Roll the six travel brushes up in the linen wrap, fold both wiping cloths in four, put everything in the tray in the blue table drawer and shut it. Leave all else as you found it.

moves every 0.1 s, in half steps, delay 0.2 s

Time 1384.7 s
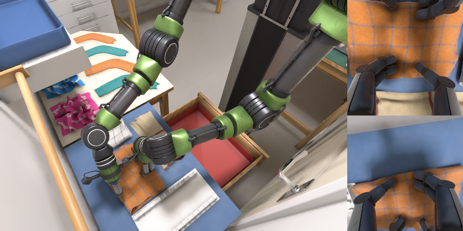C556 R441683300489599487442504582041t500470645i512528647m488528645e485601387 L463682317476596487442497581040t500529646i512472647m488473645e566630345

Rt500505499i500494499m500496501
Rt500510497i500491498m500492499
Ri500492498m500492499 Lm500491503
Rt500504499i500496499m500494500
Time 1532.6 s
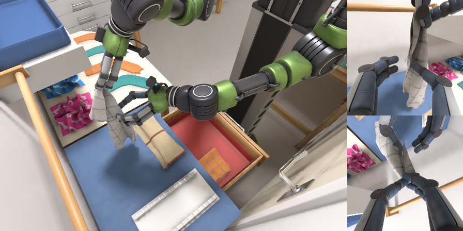C556 R450593340457579456537471412000t500499644i512502646m488509646e516580419 L459614333406520474475510596024t500521645i512480646m488480646e596587361

Lt500495500i500504500m500504500
Lt500495500m500504500
Lt500495500i500504500m500504500
Lt500495500i500504500m500504500
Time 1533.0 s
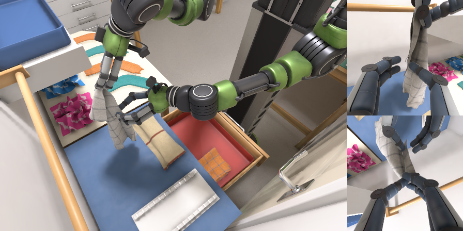C556 R450593340457579456537471412000t500499644i512502646m488509646e516580419 L459614333406520474475510596015t500516645i512484646m488484646e596587361

Lt500495500i500504500m500504500
Lt500495500i500504500m500504500
Lt500495500i500504500m500504500
Lt500495500i500504500m500504500
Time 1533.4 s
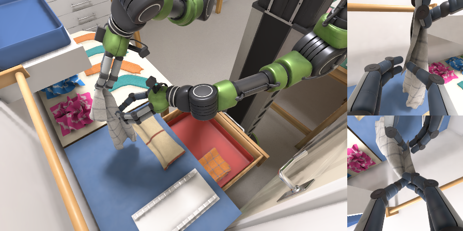C556 R450593340457579456537471412000t500499644i512502646m488509646e516580419 L459614333406520474475510596005t500510645i512488646m488488646e596587361

Lt500495500i500504500m500504500
Lt500495500i500504500m500505500
Li500505500
Lt500498499i500506499m500506499
Li500507499m500507499
Li500508499m500508499
